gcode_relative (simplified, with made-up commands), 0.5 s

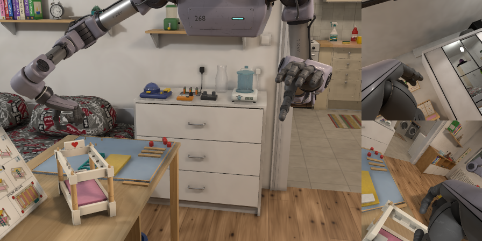R 220 -484 264, -8 13 -99, -66 74 15, 16, tips 16 24 108, 23 67 109, 5 44 74, -11 40 66, -27 37 59. L 477 232 478, 80 -27 -54, -56 -1 -83, 96, tips 15 12 123, 26 -105 124, 5 -106 125, -16 -106 122, -40 -102 103. Base. Camera 1353 280 679, -91 -30 -28, -31 95 0

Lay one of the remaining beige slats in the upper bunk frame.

T1 G91 G1 X0.0 Y0.0 Z0.0 A0.0 B0.0 C0.0 S15.5
T1 M100 (thumb) 0.3 3.2 -0.3
T1 M100 (index) -0.1 1.4 -0.5
M100 (base) -22.8 46.3 -15.6
